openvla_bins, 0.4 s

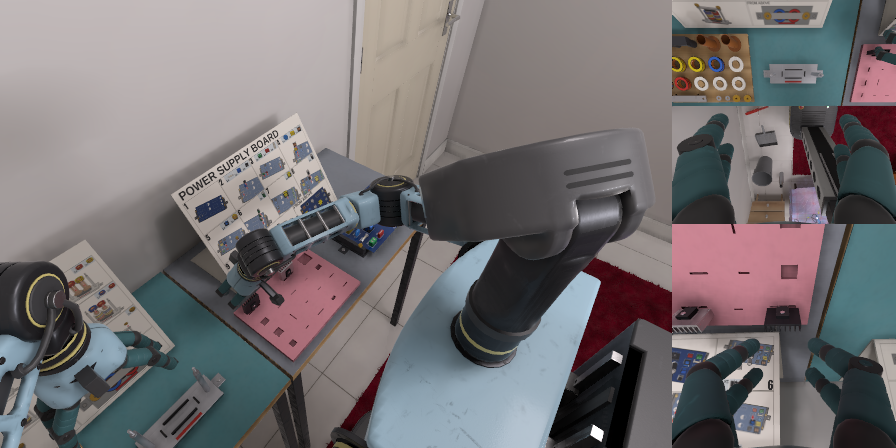R -214 145 853, -35 43 83, -61 58 -55, 49, tips 19 -33 131, 19 32 131, -19 32 131, -19 -32 131. L -278 214 471, -2 68 73, 61 -57 54, 112, tips 19 66 131, 19 -66 131, -19 -66 131, -19 66 131. Base. Camera 814, 2 -68 -73

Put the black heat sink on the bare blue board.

129 128 128 128 128 128 112 128 128 128 128 128 128 128 128 128 128 128 128 128 128 128 128 128 128 255 128 128 128 128 128 128 128 128 128 128 128 128 128 128 128
